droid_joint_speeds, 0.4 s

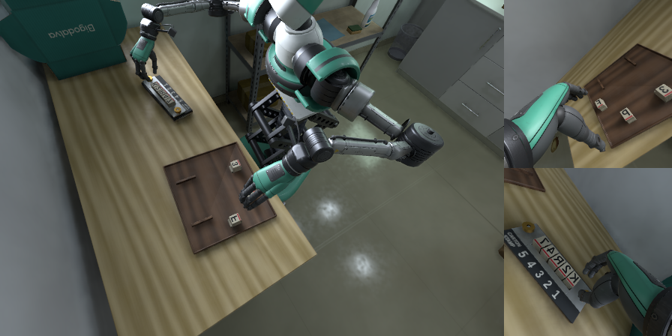R joints 60 64 -41 101 81 -64 -9, 569 -272 85, 1 1 -100, 80 60 2, 32, tips 14 23 124, 24 70 125, 7 70 125, -10 40 60, -22 40 54. L joints 107 118 -79 133 89 -67 17, 383 416 176, 0 -1 -100, -100 1 0, 96, tips 15 12 123, 21 -106 124, 4 -106 125, -13 -107 122, -28 -104 102. Torso joints 170. Base. Camera 573 638 786, -27 -42 -86, -91 40 9

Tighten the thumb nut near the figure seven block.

[0.20, -0.42, -0.16, 0.07, 0.25, -0.31, -0.61, 0.65, 0.000, 0.000, 0.000, 0.000, 0.004, 0.000, 0.000, 0.003, 0.000, 0.000, 0.000, 0.004, 0.000, -0.001, 0.009, 0.00, 0.00, 0.00, 0.00, 0.00, 0.00, 0.00, 0.00, 0.000, 0.000, 0.000, 0.000, 0.000, 0.000, 0.000, 0.000, 0.000, 0.000, 0.000, 0.000, 0.000, 0.000, 0.000, 0.000, 0.000, 0.000, 0.000]
